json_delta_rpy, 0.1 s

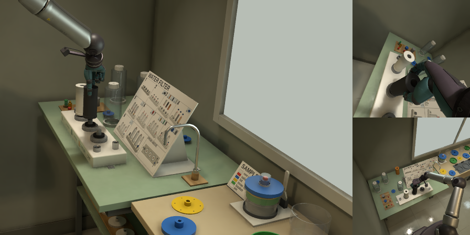R 594 -61 207, 0 0 -100, 35 94 0, 47, tips 15 16 124, 24 78 125, 6 79 125, -10 42 56, -22 42 51. Base. Camera 106 -1667 744, 45 82 -35, 89 -45 8

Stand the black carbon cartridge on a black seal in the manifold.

{"arm": {"position": {"x": 0.7, "y": 0.4, "z": -0.8}, "grip": 0.34}}
